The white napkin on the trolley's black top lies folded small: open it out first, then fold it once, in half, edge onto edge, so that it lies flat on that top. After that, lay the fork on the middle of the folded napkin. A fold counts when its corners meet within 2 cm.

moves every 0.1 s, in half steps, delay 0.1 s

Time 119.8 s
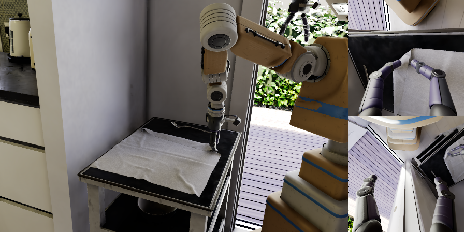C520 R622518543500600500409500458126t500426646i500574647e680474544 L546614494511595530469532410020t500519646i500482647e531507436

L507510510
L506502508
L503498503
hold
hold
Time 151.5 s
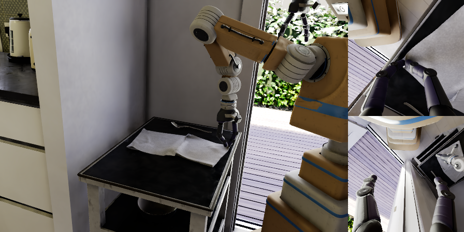C520 R622518543500600500409500458126t500426646i500574647e680474544 L561619509507600495406505465000t500506647i500492648e530507489

Lt500512500i500491499
Lt500512500i500489499
Lt500505500i500494500
hold
Lt500499500
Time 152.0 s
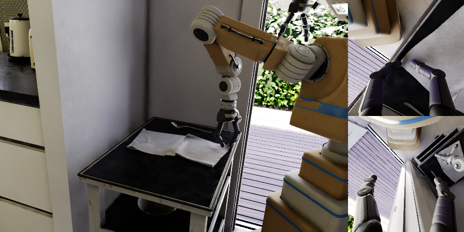C520 R622518543500600500409500458126t500426646i500574647e680474544 L561619509507600495406505465019t500518646i500483646e530507489

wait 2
L504480500t500503500i500497500
L502462499
L482446493
L458446483500502500500
L437456474503510501500
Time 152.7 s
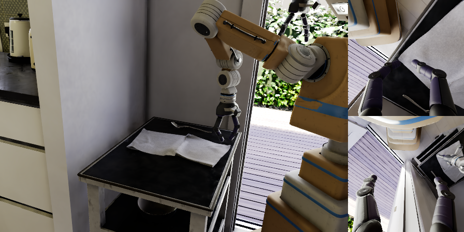C520 R622518543500600500409500458126t500426646i500574647e680474544 L558611508507600495406505465024t500521646i500480646e530502484

L424474469503518503500
L414486465506524504500
L408494463509528505500
L405498460509532507500
L405498460508532508500
